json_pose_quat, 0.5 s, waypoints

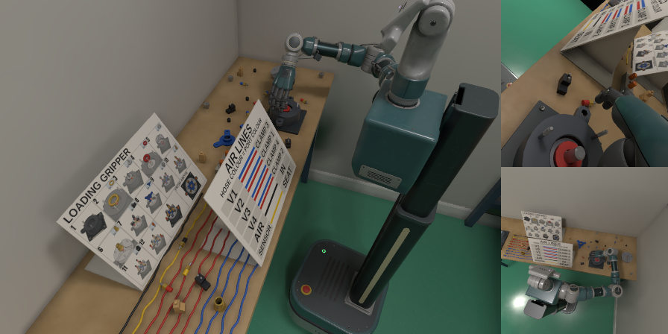R 464 -268 92, 0 0 -100, -16 99 0, 96, tips 15 -36 106, 21 129 108, 4 130 108, -13 132 104, -30 122 87. Base. Camera 45 758 884, 34 -59 -73, -87 -49 0
{"arm": {"position": [0.464, -0.268, 0.092], "rotation": [0.001, -0.082, 0.997, 0.002], "gripper": 0.096, "thumb": [0.015, -0.036, 0.106], "index": [0.021, 0.129, 0.108], "middle": [0.004, 0.130, 0.108], "ring": [-0.013, 0.132, 0.104], "little": [-0.030, 0.122, 0.087]}, "base": [0.000, 0.000, 0.000]}

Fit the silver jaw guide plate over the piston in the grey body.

{"arm": {"position": [0.489, -0.325, 0.116], "rotation": [0.000, 0.118, 0.993, 0.003], "thumb": [0.015, -0.035, 0.107], "index": [0.021, 0.129, 0.107], "middle": [0.004, 0.129, 0.110], "ring": [-0.013, 0.130, 0.105], "little": [-0.030, 0.124, 0.084]}}
